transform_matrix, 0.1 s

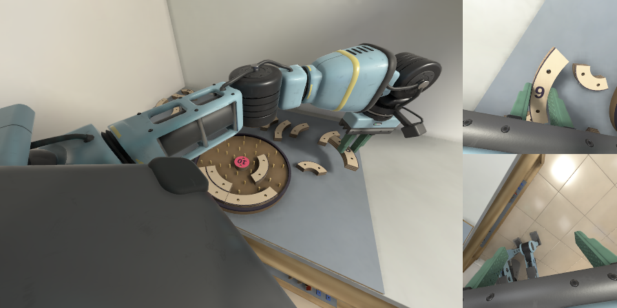R 376 -328 180, 0 0 -100, -17 -99 0, 110. L 686 106 80, 1 0 -100, -80 60 -1, 28. Base. Head 52 47. Camera 204 62 408, 42 54 -73, 79 -62 0
right matrix: 0.986 -0.168 0.002 0.376 -0.168 -0.986 0.002 -0.328 0.002 -0.003 -1.000 0.180; gripper: 0.110
left matrix: -0.605 -0.797 0.008 0.686 -0.797 0.605 -0.004 0.106 -0.002 -0.009 -1.000 0.080; gripper: 0.028
base: 0.000 0.000 0.000
head: 0.908 0.819

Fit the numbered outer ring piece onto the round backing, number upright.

right matrix: 0.986 -0.168 0.002 0.376 -0.168 -0.986 0.001 -0.328 0.002 -0.002 -1.000 0.181
left matrix: -0.391 -0.920 0.007 0.657 -0.920 0.391 -0.006 0.132 0.002 -0.009 -1.000 0.080; gripper: 0.025
